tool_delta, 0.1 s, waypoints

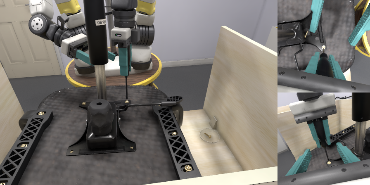R -118 271 602, 87 35 -35, -35 -7 -93, 74. L -50 295 575, -3 100 -6, 26 7 96, 27. Camera 645, -1 56 83, 100 2 0

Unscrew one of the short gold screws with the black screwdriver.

R499499500498500501500 L500501508500500500473
